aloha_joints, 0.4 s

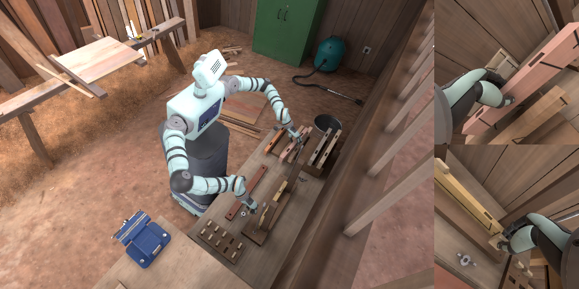R joints 93 66 -106 111 56 -57 107, 540 -219 136, 0 0 -100, 100 0 0, 6, tips 12 30 104, 18 49 105, 4 49 107. L joints 31 67 -30 116 55 -72 72, 525 305 155, 12 0 -99, -99 1 -12, 17, tips 12 -34 104, 18 -63 105, 3 -64 106. Torso joints 215. Base. Camera 710 -736 1286, -38 51 -77, 80 60 0
[0.548, 1.177, -0.527, 2.023, 0.960, -1.263, 1.265, 0.22, 0.012, -0.034, 0.104, 0.018, -0.063, 0.105, 0.003, -0.064, 0.106, 1.618, 1.151, -1.848, 1.929, 0.974, -0.995, 1.871, 0.08, 0.012, 0.030, 0.104, 0.018, 0.049, 0.105, 0.004, 0.049, 0.107, 0.215, 0.000, 0.000, 0.000]

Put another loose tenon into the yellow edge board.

[0.549, 1.180, -0.524, 2.027, 0.963, -1.265, 1.267, 0.03, 0.013, -0.049, 0.098, 0.018, -0.055, 0.103, 0.003, -0.059, 0.105, 1.664, 0.963, -1.822, 1.737, 1.102, -1.003, 1.825, 0.00, 0.012, 0.036, 0.103, 0.018, 0.046, 0.105, 0.004, 0.046, 0.105, 0.214, 0.000, 0.000, 0.000]
